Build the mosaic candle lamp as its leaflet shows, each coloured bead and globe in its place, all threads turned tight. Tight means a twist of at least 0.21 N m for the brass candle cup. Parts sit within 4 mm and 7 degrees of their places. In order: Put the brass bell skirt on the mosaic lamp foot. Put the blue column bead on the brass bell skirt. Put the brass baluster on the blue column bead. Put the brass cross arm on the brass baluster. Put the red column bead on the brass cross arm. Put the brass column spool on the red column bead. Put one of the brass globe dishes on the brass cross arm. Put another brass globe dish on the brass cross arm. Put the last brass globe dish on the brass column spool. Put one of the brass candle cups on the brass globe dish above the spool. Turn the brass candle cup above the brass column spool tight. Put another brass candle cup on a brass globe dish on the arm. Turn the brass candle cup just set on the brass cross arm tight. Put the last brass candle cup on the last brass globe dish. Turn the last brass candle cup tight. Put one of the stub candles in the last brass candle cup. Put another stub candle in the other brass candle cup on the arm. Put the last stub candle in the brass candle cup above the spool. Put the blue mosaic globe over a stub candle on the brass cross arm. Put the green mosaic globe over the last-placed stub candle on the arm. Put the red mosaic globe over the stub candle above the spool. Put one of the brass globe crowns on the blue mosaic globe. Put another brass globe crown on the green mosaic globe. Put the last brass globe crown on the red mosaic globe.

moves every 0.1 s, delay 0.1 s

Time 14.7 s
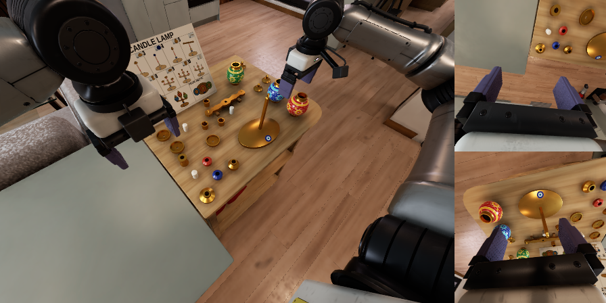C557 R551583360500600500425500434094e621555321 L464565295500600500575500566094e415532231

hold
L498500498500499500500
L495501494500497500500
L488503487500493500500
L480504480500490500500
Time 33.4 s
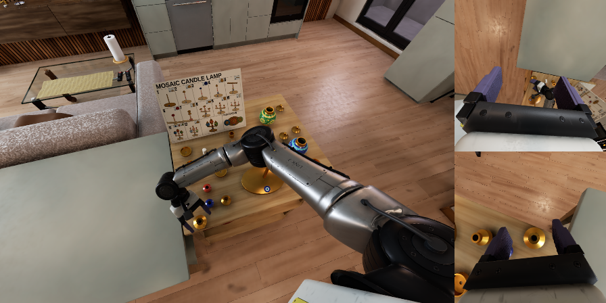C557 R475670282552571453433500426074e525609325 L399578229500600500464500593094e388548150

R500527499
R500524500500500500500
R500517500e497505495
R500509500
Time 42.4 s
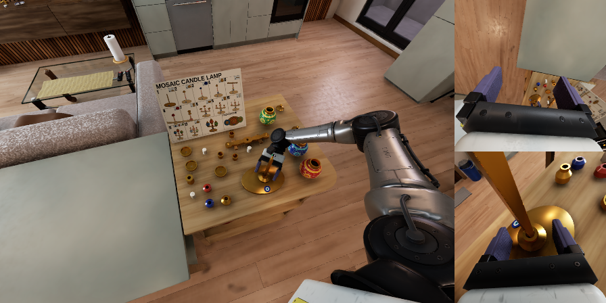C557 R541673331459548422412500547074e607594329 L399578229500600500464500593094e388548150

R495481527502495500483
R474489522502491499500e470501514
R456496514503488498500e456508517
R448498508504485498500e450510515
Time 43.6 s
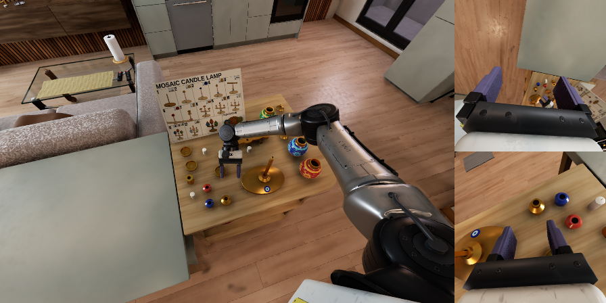C557 R501666323503562421400500497057e568599339 L399578229500600500464500593094e388548150

R466500460504487501500
R469501463504488501500e461502496
R475500470503490501500
R483500480502493500500
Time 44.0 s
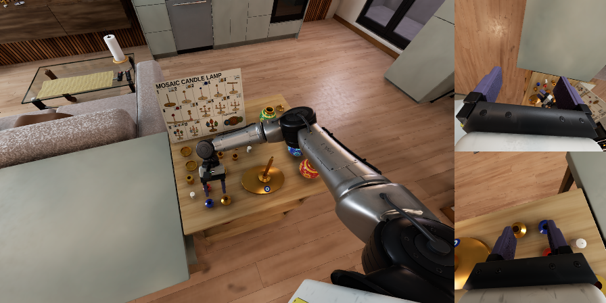C557 R487667306517567427403500477057e553601337 L399578229500600500464500593094e388548150

R491500489501496500500
R497500496
hold
R500500500
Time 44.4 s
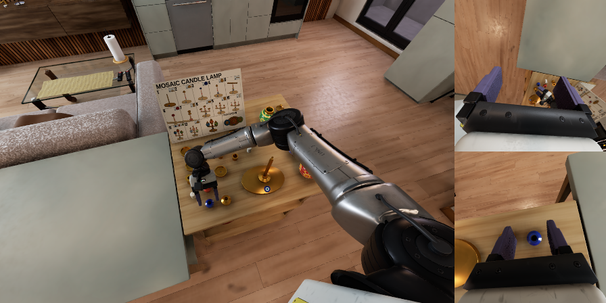C557 R482667300522568430405500470057e546601336 L399578229500600500464500593094e388548150

hold
hold
R500508500
R501516500
R501524499
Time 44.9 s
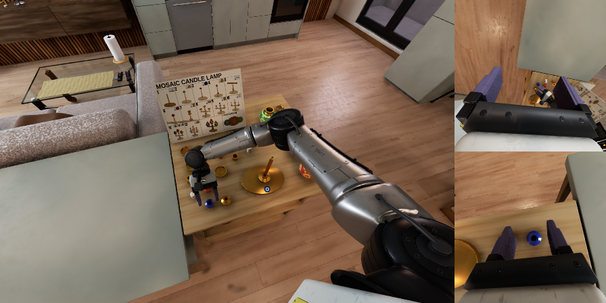C557 R482669300522568430404500470057e545603335 L399578229500600500464500593094e388548150

R501527499
R500524500
R500517500
R500509500
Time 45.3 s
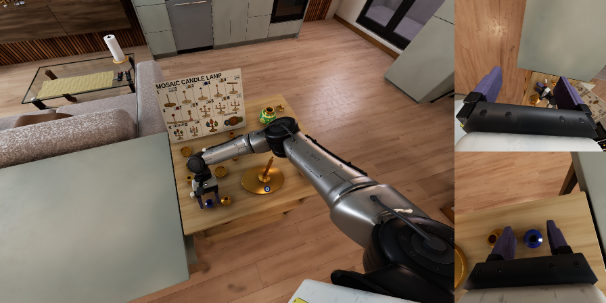C557 R482679299522568430404500470057e543609332 L399578229500600500464500593094e388548150

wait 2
R500499500500500500460
R500500500500500500460
R500500500500500500460
hold
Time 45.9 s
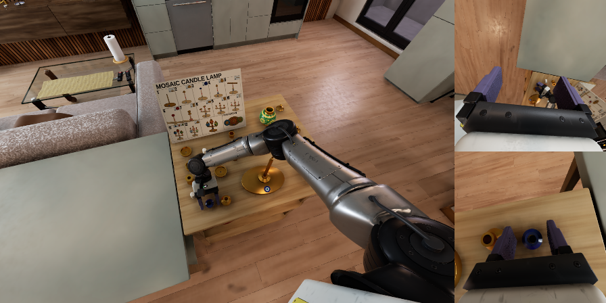C557 R482680299522568430405500470057e543609332 L399578229500600500464500593094e388548150

hold
R500500500500500500460
R500500500500500500461
hold
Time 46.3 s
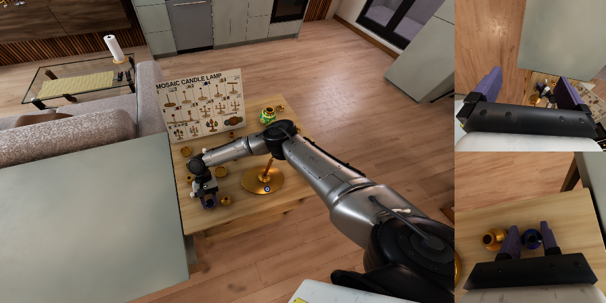C557 R482681299522568430405500470036e543609332 L399578229500600500464500593094e388548150

hold
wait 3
R500493500
R500484501e503488506
R504472504e510482510
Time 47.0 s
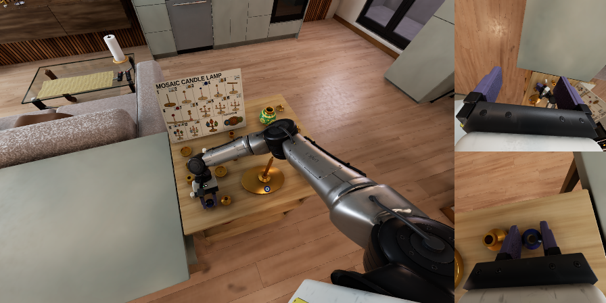C557 R482677299522568430404500470036e544607333 L399578229500600500464500593094e388548150

R510464507500501500500e519478513
R521463512500503500500e530477514
R530466518500504500500e538476513
R535470521499504500500
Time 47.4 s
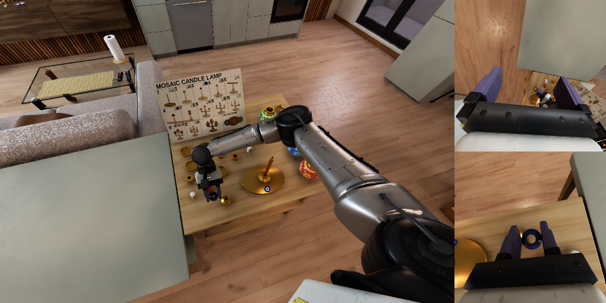C557 R488664303520569430404500473036e551600338 L399578229500600500464500593094e388548150

R536473522499504500500
R537473522499504500500
R537473523500505499500
R537473523500505499500
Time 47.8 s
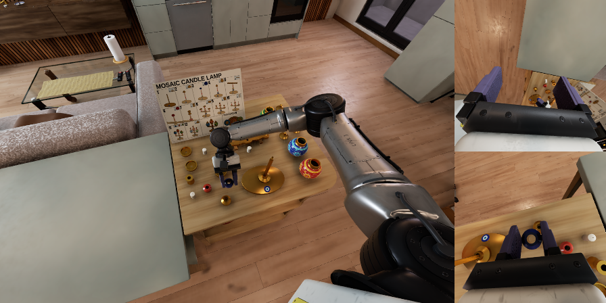C557 R506651314514568428402500481036e575589341 L399578229500600500464500593094e388548150

R537474523500504500500
R537474523500504500500
R537473523499505500500
R537473523499505500500e535480491
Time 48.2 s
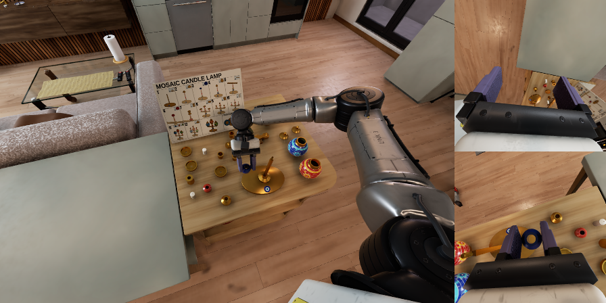C557 R522639324509568427401499488036e593582338 L399578229500600500464500593094e388548150

R537474522500504499500e534482489
R535475522500504499500e531486488
R533477520500504500500
R525482515500503500500
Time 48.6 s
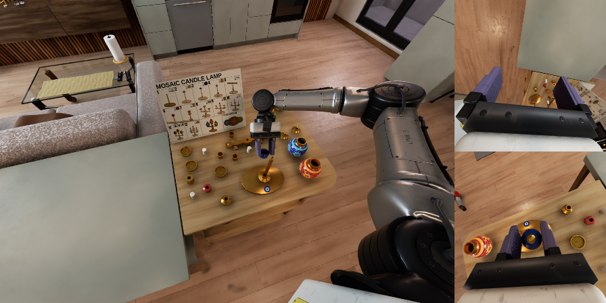C557 R537628333504568427400500494036e606575333 L399578229500600500464500593094e388548150

R515489509
R506495504
hold
hold
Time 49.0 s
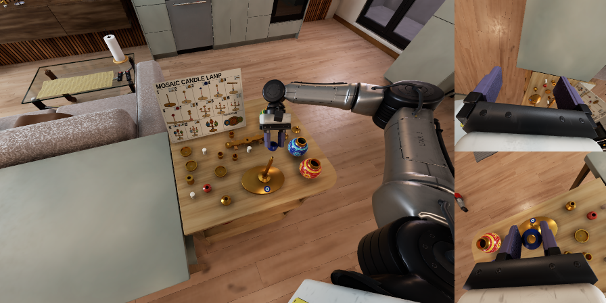C557 R541625336503568427400500495036e609574332 L399578229500600500464500593094e388548150

hold
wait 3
R501501493
R501502485
R501506481499501500500
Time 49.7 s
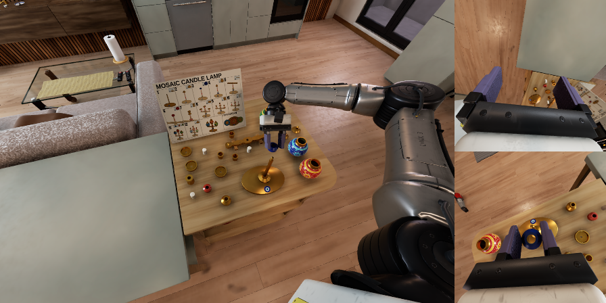C557 R541626333503568427400500495036e610574331 L399578229500600500464500593094e388548150

R500509482
R500512489
R500513496
R500511500
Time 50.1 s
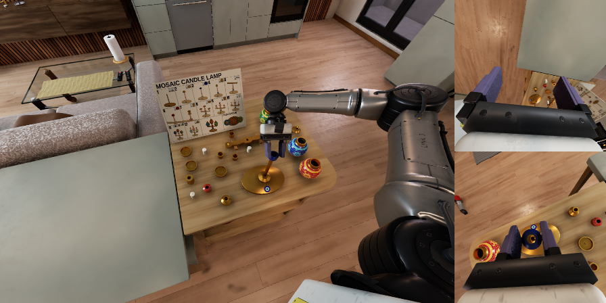C557 R541631328503568426400500496036e611575330 L399578229500600500464500593094e388548150

R500510501
R500513500
R500519500
R500527500
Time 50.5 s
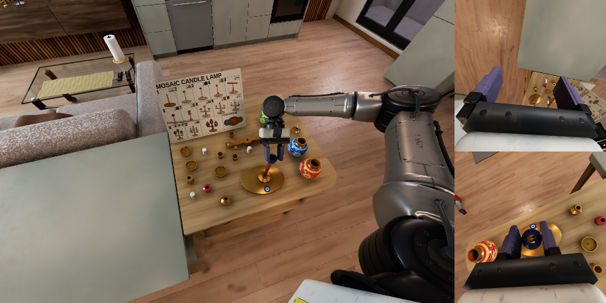C557 R541636328503568426400500496036e610577331 L399578229500600500464500593094e388548150

R500535500
R500538500
R500538500
R500538500e486512505
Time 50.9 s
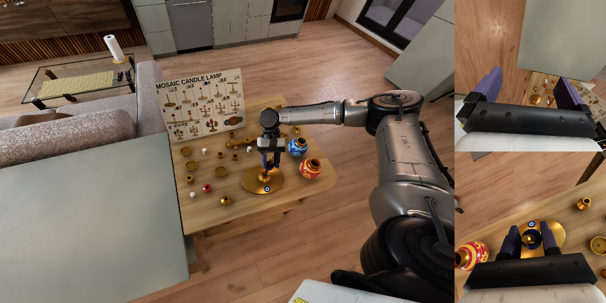C557 R541650328503567426400500496036e607581332 L399578229500600500464500593094e388548150

R500537500e486511505
R500529500
R500521500
R500513500
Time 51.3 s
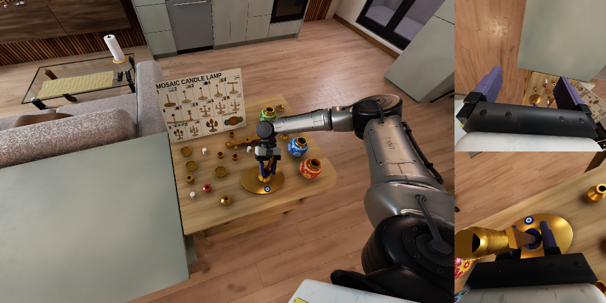C557 R541664328503567426400500496036e602586334 L399578229500600500464500593094e388548150

R500508500
hold
hold
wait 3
R501501500500500500521
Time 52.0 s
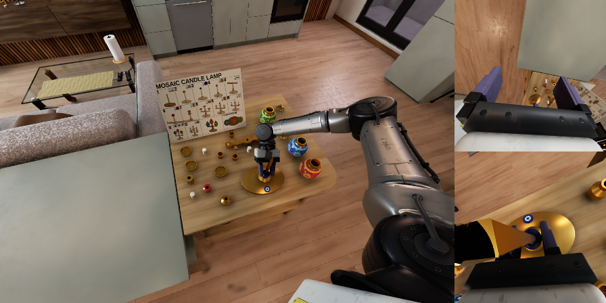C557 R541667328503568426400500496036e600588334 L399578229500600500464500593094e388548150

hold
hold
hold
hold
hold
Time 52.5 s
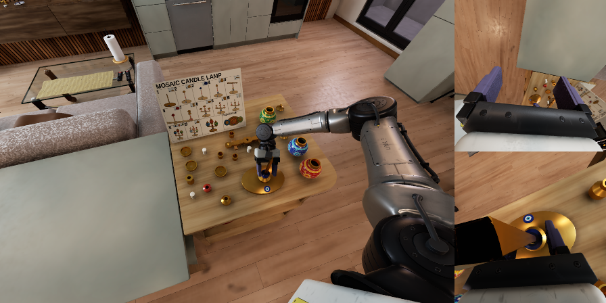C557 R541667328503568426400500496057e600588334 L399578229500600500464500593094e388548150

R499497503
R499492509
R498486517500499500500
R496481525
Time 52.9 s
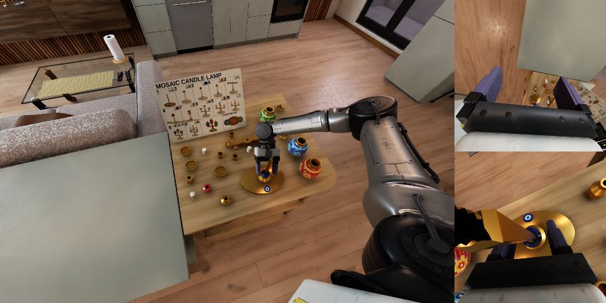C557 R541665330503568426400500496057e600587335 L399578229500600500464500593094e388548150

R486482523500496500505
R471488514501490500500
R458495504501486500500
R451498498501484500500
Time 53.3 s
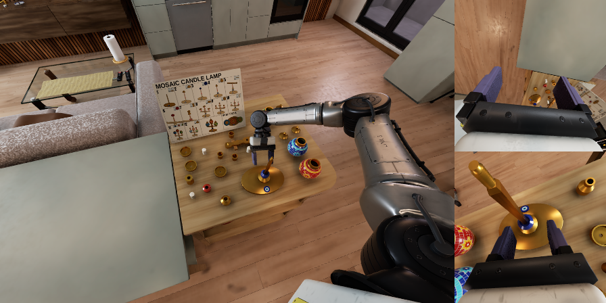C557 R533659338510568427401500486062e588588338 L399578229500600500464500593094e387548150

R452501492501483500500e446505510
R455503486501482500500
R461506478501481500500
R468509469501481501500
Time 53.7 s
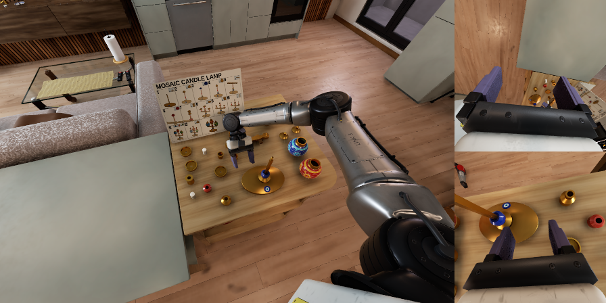C557 R515659335526569432406500465062e571590341 L399578229500600500464500593094e388548150

R476512462501482501500
R483513456501483501500
R488513455501484501500
R490512458500485501500e476508495
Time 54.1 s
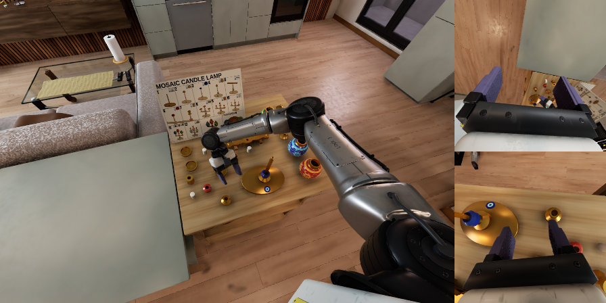C557 R503664317544570444421500438062e555596339 L399578229500600500464500593094e388548150

R492510467500488500500
R494506479500493500500
R497503489500496500500
R500501496
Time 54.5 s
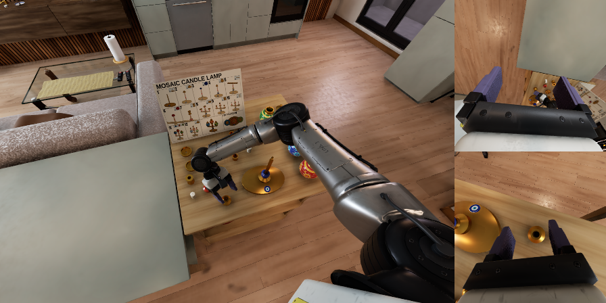C557 R500668305552570451432500427062e548598338 L399579229500600500464500593094e388548150

hold
hold
hold
hold
R500508500
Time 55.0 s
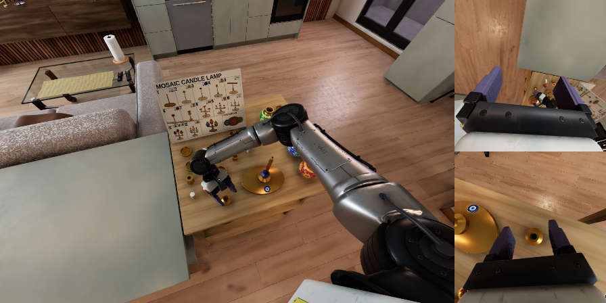C557 R500668304552570452432500426062e548598337 L399579229500600500464500593094e388548150

R500516500
R500524499
R500527499
R501524499
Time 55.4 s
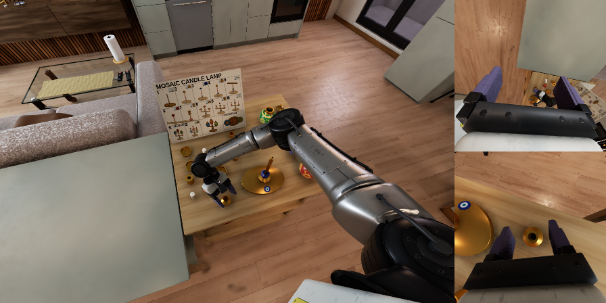C557 R500677304552570452432500426062e546603335 L399579229500600500464500593094e388548150

R501517500
R500509500
hold
hold
